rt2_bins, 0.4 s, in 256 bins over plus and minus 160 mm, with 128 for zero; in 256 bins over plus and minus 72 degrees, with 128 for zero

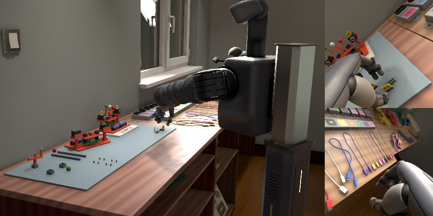R 572 -499 211, -4 -8 -100, 81 -59 1, 13, tips 15 27 124, 15 66 126, 7 44 74, -10 40 66, -22 39 60. L 657 -89 55, 13 5 -99, -94 -32 -14, 36, tips 15 -21 124, 24 -73 125, 6 -72 125, -10 -40 66, -22 -39 60. Base. Camera -817 1217 551, 73 -65 -21, -66 -75 2

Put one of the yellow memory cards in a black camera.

0 128 128 128 128 128 128 223 128 128 128 128 128 128 128 128 128 128 128 128 128 128 128 128 128 116 128 128 128 225 129 119 126 127 133 127 128 133 127 128 128 127 129 127 126 128 128 128
